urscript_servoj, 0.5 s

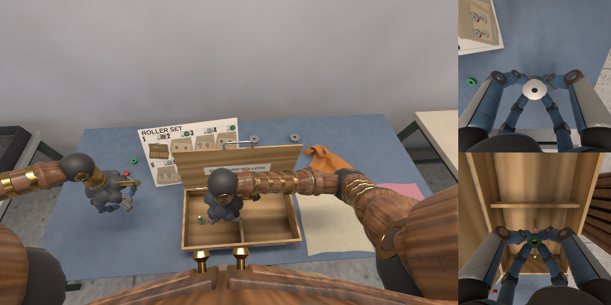R joints 42 41 -116 134 39 -108 -40, 309 3 144, 0 0 -100, -71 71 0, 26, tips 0 -23 178, 22 0 179, 0 22 178, -23 0 178. L joints 86 87 -129 134 -122 66 -79, 381 400 148, 0 0 -100, -70 -71 0, 47, tips 0 33 179, 33 0 179, 0 -33 178, -33 1 179. Torso joints 495. Base. Camera 102 -1 924, 52 -4 -86, -7 -100 0
servoj([0.7344, 0.7229, -2.0187, 2.3473, 0.6748, -1.8932, -0.6968]) # right
rq_move(222) # right
set_thumb([0.000, -0.023, 0.178]) # right
set_index([0.022, 0.000, 0.179]) # right
set_middle([0.000, 0.022, 0.178]) # right
set_ring([-0.023, 0.000, 0.178]) # right
servoj([1.5050, 1.5105, -2.2456, 2.3386, -2.1227, 1.1533, -1.3765]) # left
rq_move(193) # left
set_thumb([0.000, 0.033, 0.179]) # left
set_index([0.033, 0.000, 0.179]) # left
set_middle([0.000, -0.033, 0.178]) # left
set_ring([-0.033, 0.001, 0.179]) # left
set_torso([0.495])
set_base([0.000, 0.000, 0.0000])

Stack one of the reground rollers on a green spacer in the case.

servoj([0.7119, 0.7791, -2.0509, 2.3318, 0.6945, -1.8247, -0.6540]) # right
rq_move(241) # right
set_thumb([0.000, -0.012, 0.173]) # right
set_index([0.005, -0.001, 0.170]) # right
set_middle([0.001, 0.006, 0.170]) # right
set_ring([-0.005, 0.000, 0.169]) # right
servoj([1.5052, 1.5129, -2.2427, 2.3412, -2.1195, 1.1544, -1.3763]) # left
rq_move(212) # left
set_thumb([0.000, 0.021, 0.173]) # left
set_index([0.013, 0.002, 0.170]) # left
set_middle([0.000, -0.017, 0.171]) # left
set_ring([-0.013, 0.001, 0.170]) # left
set_base([0.000, 0.000, -0.0001])
